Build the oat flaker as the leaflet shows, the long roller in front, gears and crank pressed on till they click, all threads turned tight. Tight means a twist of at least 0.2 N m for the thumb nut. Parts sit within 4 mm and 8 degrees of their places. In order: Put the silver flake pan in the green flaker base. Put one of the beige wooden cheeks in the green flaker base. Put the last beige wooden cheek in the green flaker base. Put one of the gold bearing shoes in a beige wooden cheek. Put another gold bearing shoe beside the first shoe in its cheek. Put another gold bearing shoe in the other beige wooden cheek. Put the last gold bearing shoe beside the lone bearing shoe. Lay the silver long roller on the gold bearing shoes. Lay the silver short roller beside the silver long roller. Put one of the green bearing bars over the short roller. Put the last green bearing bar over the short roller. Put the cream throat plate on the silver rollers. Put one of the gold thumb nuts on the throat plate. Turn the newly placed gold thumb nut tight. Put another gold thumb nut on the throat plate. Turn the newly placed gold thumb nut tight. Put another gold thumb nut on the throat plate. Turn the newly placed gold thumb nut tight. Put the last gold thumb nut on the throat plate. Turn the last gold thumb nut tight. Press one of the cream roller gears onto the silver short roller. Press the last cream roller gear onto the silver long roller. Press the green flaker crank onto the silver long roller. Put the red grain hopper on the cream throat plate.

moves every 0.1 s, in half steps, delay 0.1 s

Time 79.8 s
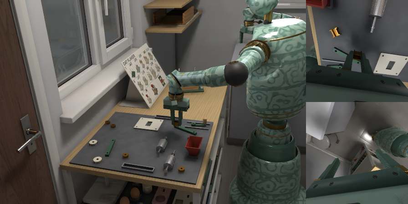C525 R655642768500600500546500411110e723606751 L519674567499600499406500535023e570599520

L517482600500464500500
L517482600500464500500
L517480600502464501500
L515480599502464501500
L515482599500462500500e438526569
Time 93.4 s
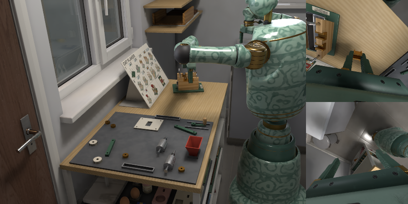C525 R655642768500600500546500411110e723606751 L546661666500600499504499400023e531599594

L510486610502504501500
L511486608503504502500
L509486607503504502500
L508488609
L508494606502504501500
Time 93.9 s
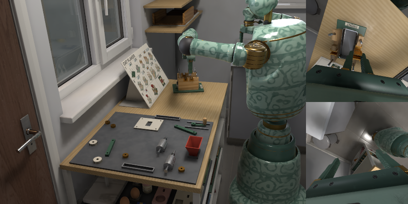C525 R655642768500600500546500411110e723606751 L550658697501600499500499400023e539598623

L508502596
L503518562503502502500
L500532527
L496522505
L496508499
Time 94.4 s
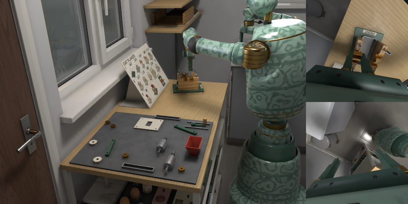C525 R655642768500600500546500411110e723606751 L551662714500600499499500400023e552603642

hold
L498498499
hold
hold
L498498499
L497498498
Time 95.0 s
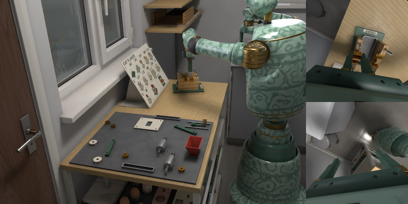C525 R655642768500600500546500411110e723606751 L551662714500600500499500400023e552603642

hold
L500498497
hold
hold
L501502498500502500500
L501506498501502498500
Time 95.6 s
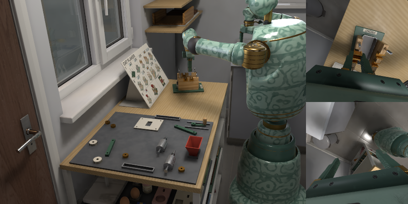C525 R655642768500600500546500411110e723606751 L551662714500600500499500400023e551603642

L500508500
L500510500
L501510498
L501510498
L501510498
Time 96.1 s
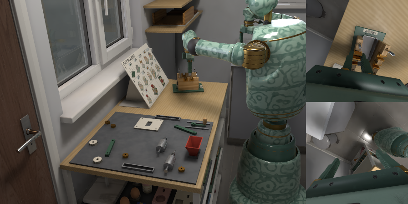C525 R655642768500600500546500411110e723606751 L551665714501600500498500400023e551605642

L501508498
hold
hold
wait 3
L502498501
hold
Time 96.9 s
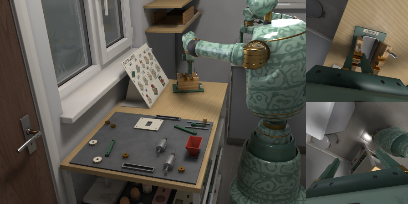C525 R655642768500600500546500411110e723606751 L551667714501600501498501400023e551606641

hold
hold
L501508498
L501516498
L501514498
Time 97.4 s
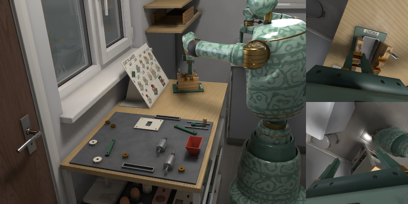C525 R655642768500600500546500411110e723606751 L551668714501600500498500400023e551606642

L501510498500500500511
hold
hold
hold
L500494500
L498476499
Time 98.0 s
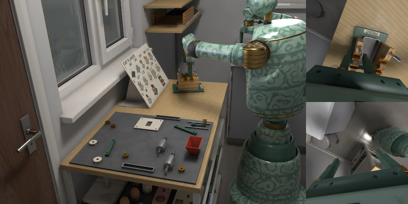C525 R655642768500600500546500411110e723606751 L551670714501600500498500400034e551608642

L499458492
L493460460500502500500
L484472428500504500535
L479486404500504500500
L477496395498504499500
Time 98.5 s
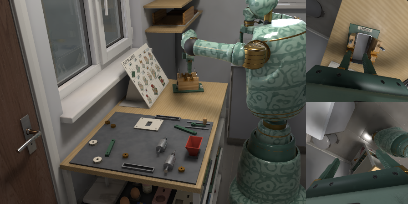C525 R655642768500600500546500411110e723606751 L549662706500600501496501400048e544602633

L477500390498504499500e453502397
L477500390498504499500
L477502390497504498500
L477502390497504498500
L477502390498504499500
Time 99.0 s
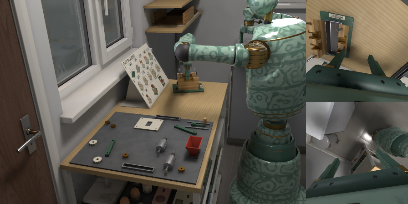C525 R655642768500600500546500411110e723606751 L543661676500600501492501400069e532602605

L476502389498504499500
L476502389497506500500
L476500389
L477500390498504499500
L477502390498504499500
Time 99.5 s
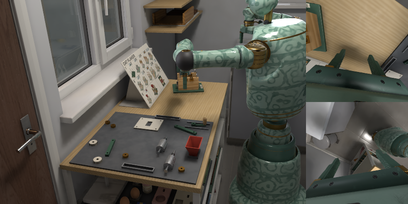C525 R655642768500600500546500411110e723606751 L536662644500600501488501401069e533602568

L477502390498504499500
L477502390498504499500
L477502390498504499500
L476502389497504500500
L476502389497506500500
